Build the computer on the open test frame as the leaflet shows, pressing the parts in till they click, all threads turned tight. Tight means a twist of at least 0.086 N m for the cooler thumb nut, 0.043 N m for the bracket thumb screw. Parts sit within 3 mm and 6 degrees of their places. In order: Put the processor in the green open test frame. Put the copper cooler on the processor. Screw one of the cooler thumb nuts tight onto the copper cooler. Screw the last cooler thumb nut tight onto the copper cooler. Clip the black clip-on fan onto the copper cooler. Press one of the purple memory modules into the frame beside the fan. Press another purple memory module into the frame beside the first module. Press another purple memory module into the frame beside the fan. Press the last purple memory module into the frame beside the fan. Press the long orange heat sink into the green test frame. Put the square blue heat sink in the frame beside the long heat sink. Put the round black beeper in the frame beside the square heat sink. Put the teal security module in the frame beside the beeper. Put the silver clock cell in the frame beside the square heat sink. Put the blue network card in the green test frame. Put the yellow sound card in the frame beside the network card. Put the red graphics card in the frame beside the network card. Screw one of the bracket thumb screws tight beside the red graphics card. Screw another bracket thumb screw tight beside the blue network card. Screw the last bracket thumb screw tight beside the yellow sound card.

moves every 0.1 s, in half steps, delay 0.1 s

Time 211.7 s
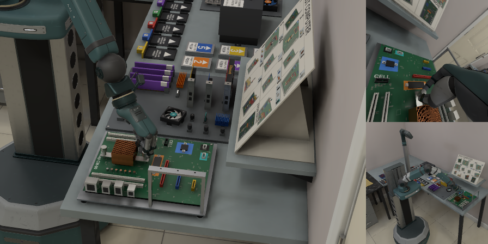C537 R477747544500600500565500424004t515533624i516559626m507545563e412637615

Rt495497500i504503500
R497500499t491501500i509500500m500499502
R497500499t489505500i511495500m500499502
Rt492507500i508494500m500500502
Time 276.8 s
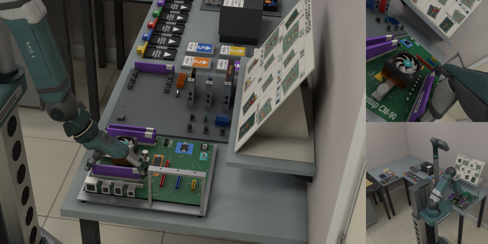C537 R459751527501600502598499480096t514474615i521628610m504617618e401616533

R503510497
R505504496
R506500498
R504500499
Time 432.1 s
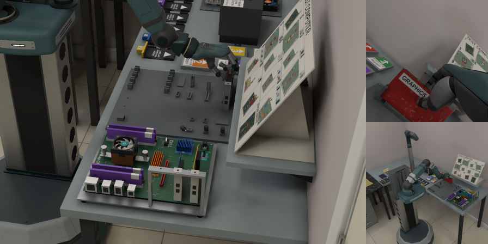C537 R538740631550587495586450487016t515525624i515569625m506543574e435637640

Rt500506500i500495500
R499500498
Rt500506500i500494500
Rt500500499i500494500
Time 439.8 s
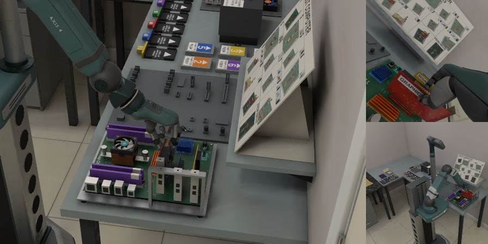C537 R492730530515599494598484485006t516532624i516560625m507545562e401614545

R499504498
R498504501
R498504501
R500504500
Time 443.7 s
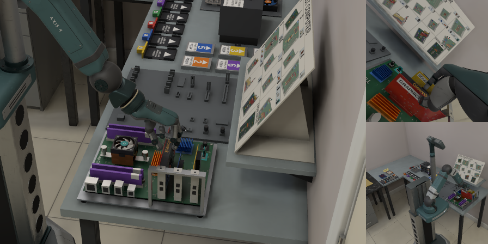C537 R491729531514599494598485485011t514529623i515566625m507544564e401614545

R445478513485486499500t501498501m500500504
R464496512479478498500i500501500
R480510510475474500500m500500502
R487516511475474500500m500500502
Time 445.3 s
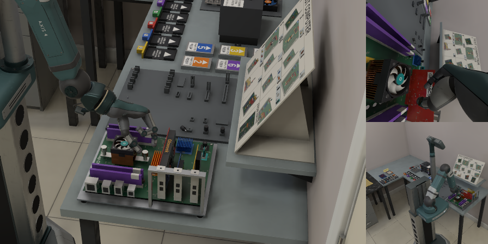C537 R478736537540574447583495555015t515526624i515568625m506544574e401613550

R495512506482488497500
R497510503489492497500
R498504501494496500500
hold
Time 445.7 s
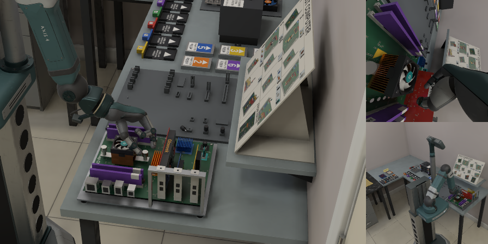C537 R478738538546567442578500562015t515526624i515568625m506544574e404616550

hold
hold
B497500500
B487500500
B473500500
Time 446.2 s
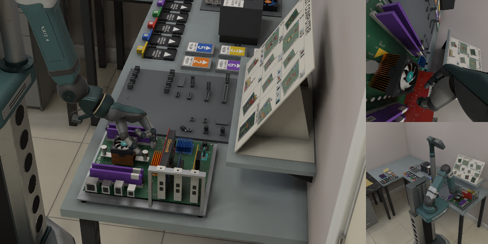C537 R478738538546567442578500563015t515526624i515568625m506544574e404616552

B458500500
B447500500
B440500500
B436500501
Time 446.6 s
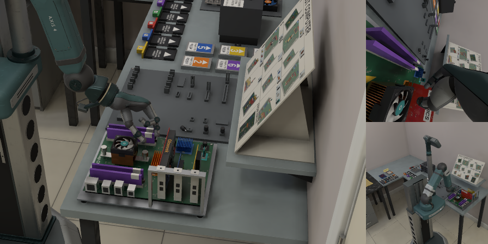C537 R481738556546567442578500563015t515526624i515568625m506544574e407616572

B436500501
B441500501
B449500500
R499500498 B460500500
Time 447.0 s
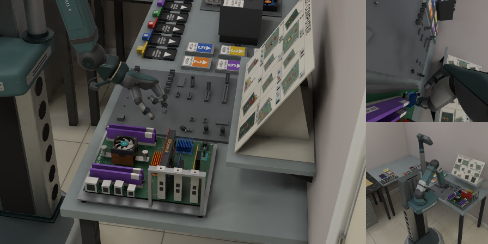C537 R485738579546567442578500563015t515526624i515568625m506544574e411616591

B473500500
B487500500
hold
hold
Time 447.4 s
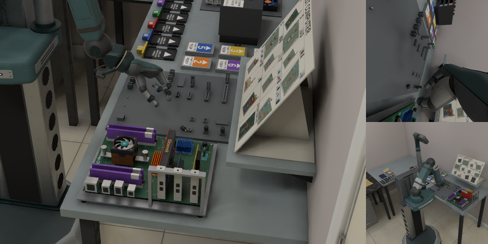C537 R487738591546567442578500563015t515526624i515568625m506544574e413616604

hold
hold
hold
hold
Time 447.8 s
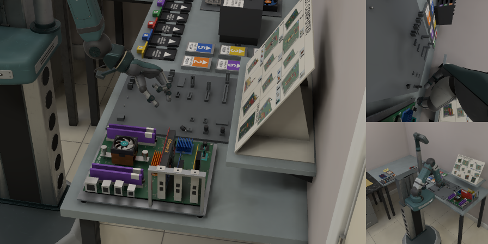C537 R487738591546567442578500563015t515526624i515568625m506544574e413616603

R520520498t500501500
R543540497501500502500t501505499i501495499m500500499
R560554496503500501500t500501500i500499500m500500501
R560554498t500504499i500496499m500500499
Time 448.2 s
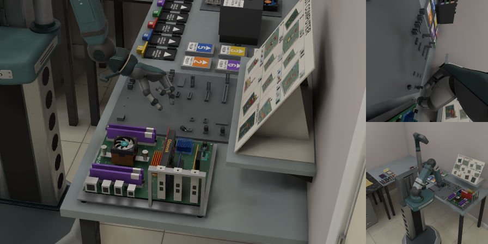C537 R491742590546568442578501563013t515527624i515567625m506544574e417620603

R542546499502500499500t499500501i499499501m500500501
R519536500t500501500i500499500m500501500
R504520501t500499501i500500501m500500501
R501506502
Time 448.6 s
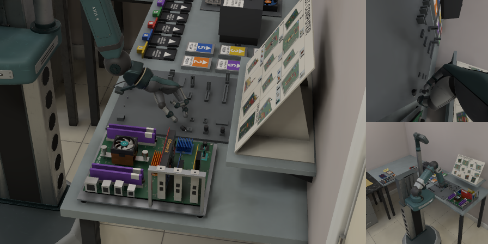C537 R500752590545568443578500562010t515529624i515565625m506544574e424630602

R501500502500500500500
hold
R500500500
R501508497
R505516494497500499500
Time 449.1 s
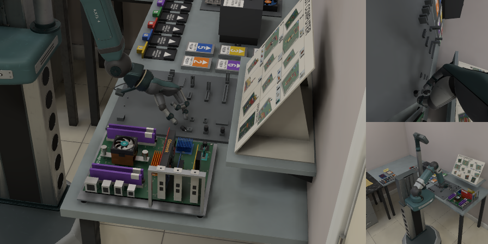C537 R500753590545568443578500562011t515528625i515565626m506544574e425631602

R506520492
R506518494
R505516494499500498500
R503514497
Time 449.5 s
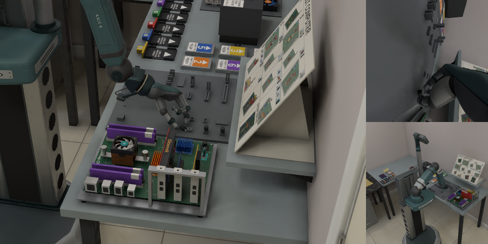C537 R501756588546568442578500562011t515528625i515565626m506544574e427635602

hold
R500502500
hold
hold
Rt500507500i500494500
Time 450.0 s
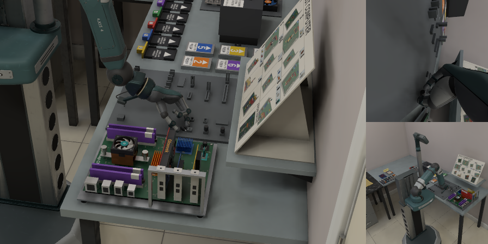C537 R502758588546567442578500562011t515528625i515565626m506544574e428636601

hold
Rt500507500i500493500
Rt500506499i501493499
Rt500502499i500496499
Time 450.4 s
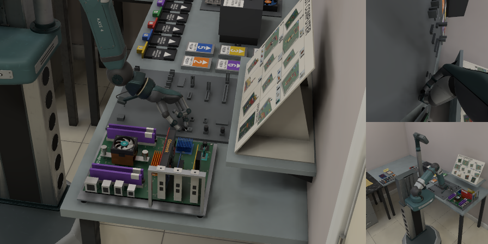C537 R502758588546567442578500562002t515535625i515560626m506544574e428636601

Rt501506498i501493498m500500499
Rt501508497i501492497m500500497
Rt501505498i501495498
Rm500500497
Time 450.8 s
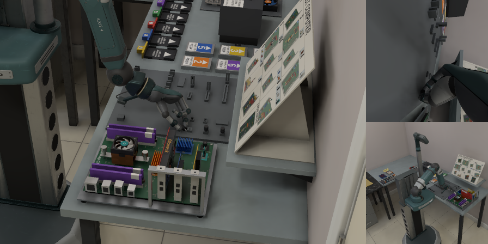C537 R502758588546567442578500562001t515535624i516559626m506544572e428636601

Rm500500497
Rm500500497
hold
hold
R499498498
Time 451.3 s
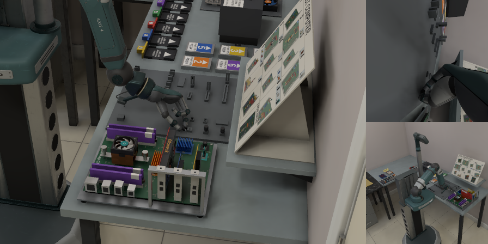C537 R502758588546567442578500562001t515535624i516559626m506544569e428636601

R499496498
R500492500
R498488501
R496482501
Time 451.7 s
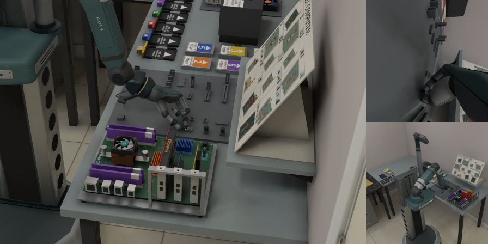C537 R502757588546567442578500562001t515535624i516559625m506544569e427636601

R496478501
R499474503
R499470503
R498468501
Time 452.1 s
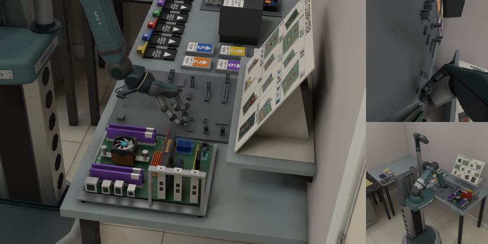C537 R501753588546567442578500562001t515535624i516559625m506544569e425632602

R496470501
R498482501
hold
hold
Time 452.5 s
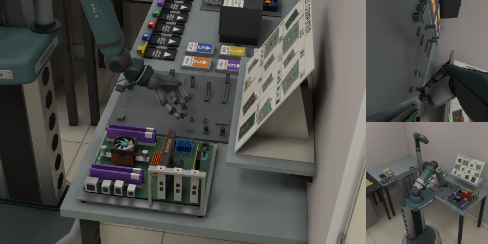C537 R501748589546567442578500562001t515535624i516559625m506544569e422628602

hold
hold
R499492490506506500500
R497484478515514500500
R496478468520520498500
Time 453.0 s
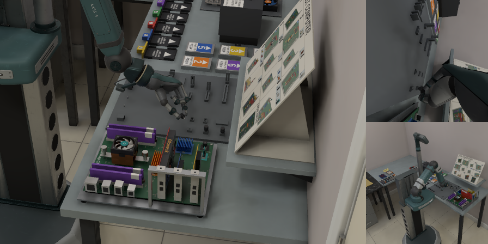C537 R501747587545569443580498560001t515535624i516559625m506544569e422627602

R494476460524524497500
R495472458526528496500
R494472456526528496500
R494472456526528496500
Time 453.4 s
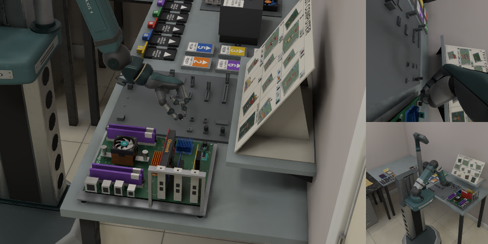C537 R499742580537577449589487544001t515535624i516559625m506544569e419623598

R494474456526528496500
R494474456526528496500
R494472456525528494500
R492472456525528494500
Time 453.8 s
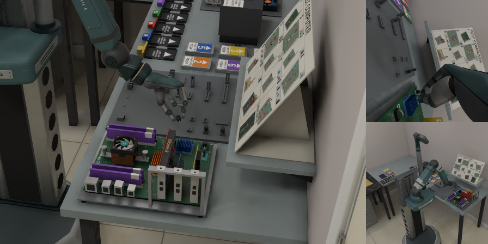C537 R498736570529586459595477519001t515535624i516559625m506544569e414619594

R492474456525528492500
R492474456525528492500
R494474454523526493500
R494474454523526493500
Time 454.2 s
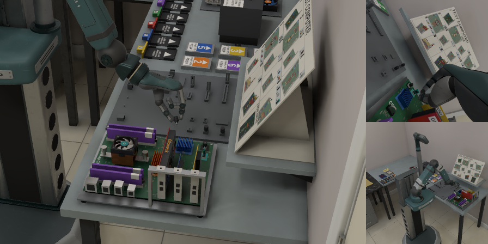C537 R497731562527591470595470496001t515535624i516559625m506544569e410616590

R492474456525528492500
R492474456525528492500
R492474456524528490500
R492474454524528490500
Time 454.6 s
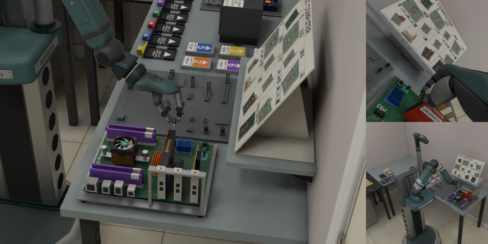C537 R495727555528594480591468475001t515535624i516559625m506544569e407614588

R490474455524528490500
R490474455524528490500
R490476455524528488500
R492476454522528489500
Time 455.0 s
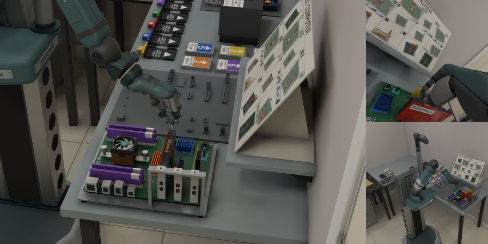C537 R494721546532594491581468452001t515535624i516559625m506544569e403612585

R490474455522526489500
R490474455524528488500
R490476455524528488500
R490476455523528486500
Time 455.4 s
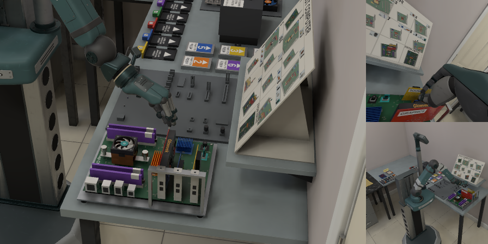C537 R493716537539592500567472432001t515535624i516559625m506544569e400611583

R490474455521526487500
R490474455521526487500
R490476455523528486500
R488478456523528486500
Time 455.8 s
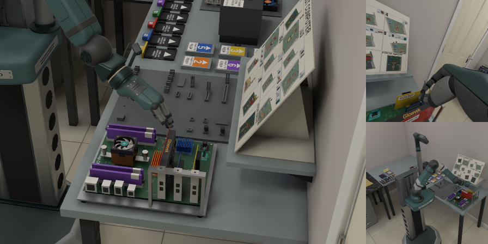C537 R491711529548587507551479416001t515535624i516559625m506544569e397609581

R488478456522526485500
R487480454520528485500
R489488451520528485500
R487508445520526485500
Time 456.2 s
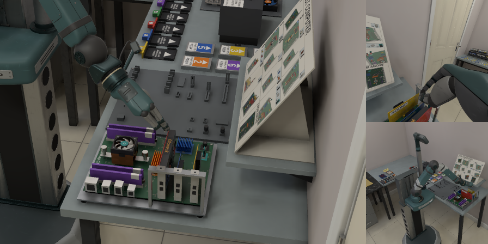C537 R489706518560579510529490405001t515535624i516559625m506544569e395609578

R488530443517526488500
R489552447510518493500
R491564459503510497500
R492556475
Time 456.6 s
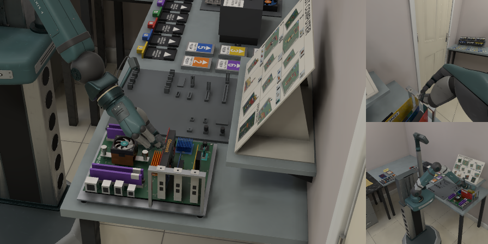C537 R488713509566574509517497401001t515535624i516559625m506544569e397614573

R496538489500502500500
R498520494
R497508499
hold
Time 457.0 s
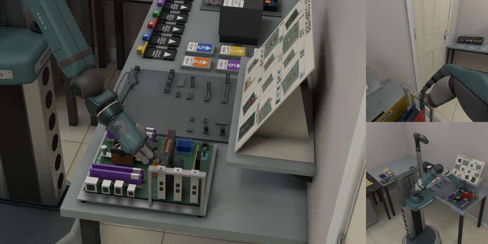C537 R487721507566574508515498401001t515535624i516559625m506544569e401619569

hold
R498502501
R498504501
R500506500
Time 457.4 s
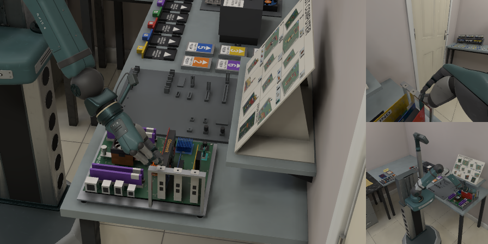C537 R487721507566574508515497401001t515535624i516559625m506544569e401619569

R500506500
R500506500
R500506500
R500504500
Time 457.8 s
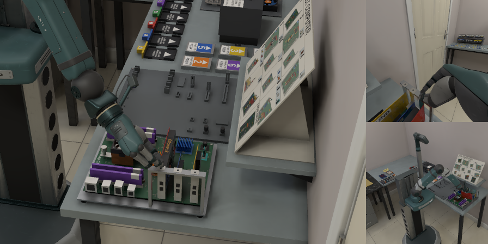C537 R487722507566574508515497401001t515535624i516559625m506544569e401620568

hold
R498502501
R498504501
hold
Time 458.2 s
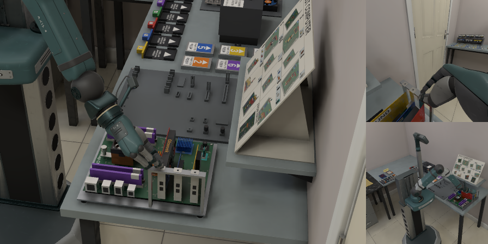C537 R487723507566574508515497401001t515535624i516559625m506544569e401620568

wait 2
R500500500
R500502500
hold
R500502500
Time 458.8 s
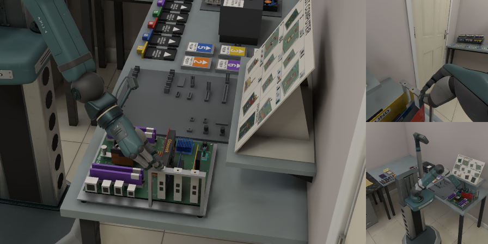C537 R487723507566574508515497401001t515535624i516559625m506544569e402620568

Rt502505499m500500499
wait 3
R500502500
hold
R500504500
hold
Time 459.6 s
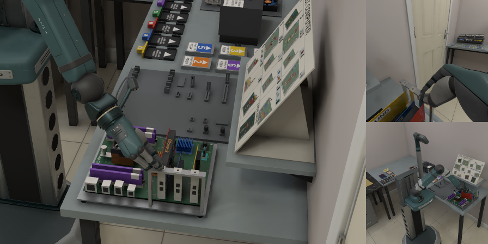C537 R487724507566574508515497401001t516535624i516558625m506544568e402621568

hold
Rt501507499i501494499m500500499
Rt501508498i501493498m500500498
Rt501509498i501492498m500500497
R499502498499498504500t501510497i501491497
R502500499499496509500m500501498
R504500499498492513500i501491497m500501498
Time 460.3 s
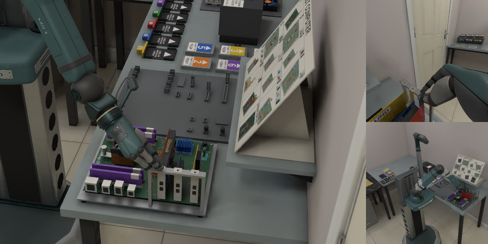C537 R487724507565576508516497401001t516535625i516558626m506544565e402620568

R504500499497488518500
R504500499495486523500
R504500499495484523500
R506500498494482521500
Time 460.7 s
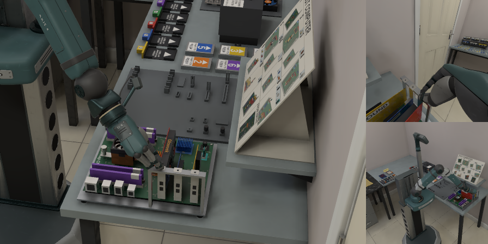C537 R487724507555582511523497403001t516535625i516558626m507545563e402620568

R506500498492480521500
R506500498492480521500
R506500500492478521500
R506500500490476520500t499510497m500500499
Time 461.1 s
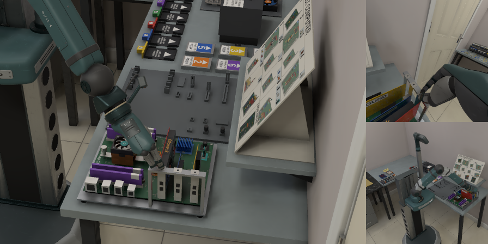C537 R488724506541590513536497407001t517535625i516558625m507545563e402620568

R506500500488476521500
R506500500488474521500
R506500500487474519500
R505500503485472519500
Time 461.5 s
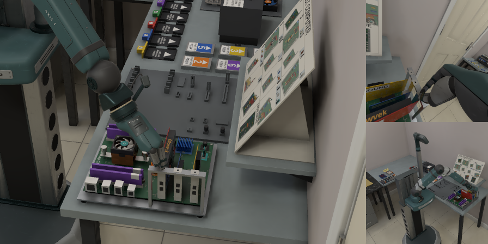C537 R488724506523597511554496416001t516535625i516558625m507545563e403622568

R505500503485470517500
R505502503485470517500
R505502503484472516500
R505502503487476512500
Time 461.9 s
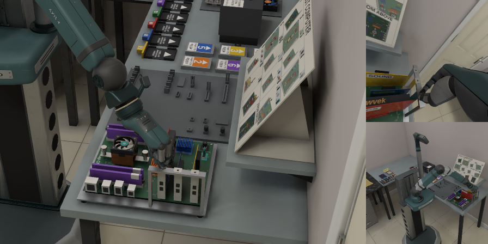C537 R488724506510599504569496428001t517535625i516558625m507545563e404622568

R503502503490482507500
hold
R501502502498496501500
Rt498510497
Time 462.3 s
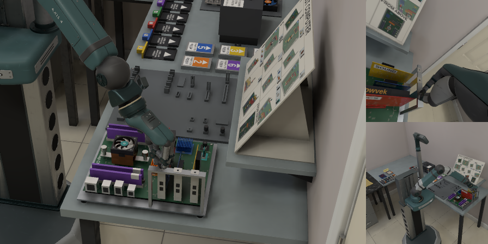C537 R488724507504600497578495437001t517535625i516558626m507545563e405622568

R500502500500500500500
Rt500509497m500500501
Rt500499499i500501499m500500502
Rt500495500i500505500
Rt497496500i503504500m500500502
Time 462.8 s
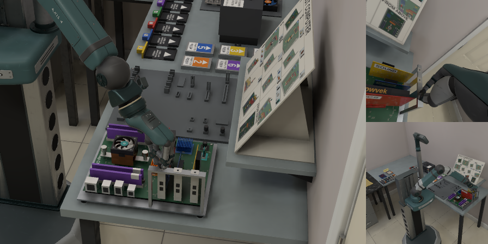C537 R488724507503600497578496438004t517533624i516560625m507545564e405623568

Rt493498500i507502500m500499502
R500498500t489502500i509498500m500499502
Rt490504500i509496500m500500502
Rt496506500i504494500m500500502
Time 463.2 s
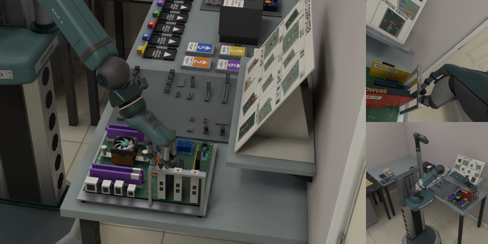C537 R488724507504600497578495438004t507533624i526560625m507544567e405623568

Rt503509500i499492499
Rt507511499i495489498
Rt509508499m500500501
hold
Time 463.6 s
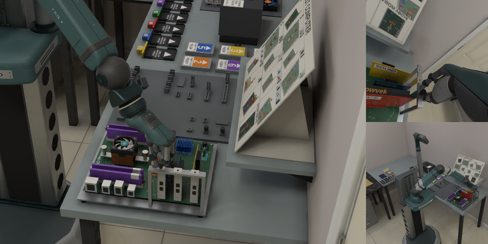C537 R488724507504600497578495438000t508539625i525555626m507544568e405623568

R500500500t508506498i496493497
Rt508507498
Rt508508497i496492496
Rt509509497i497492496
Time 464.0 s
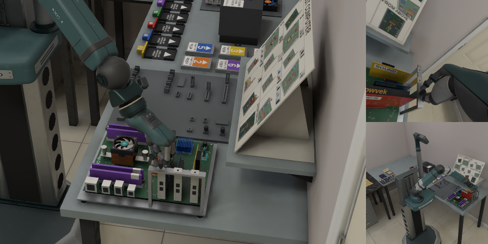C537 R489724507504600497578495438000t511537625i521556626m507544569e405623568

Ri497491496
Ri497490497
Rt507511497m500500501
Rt504500500i499500500
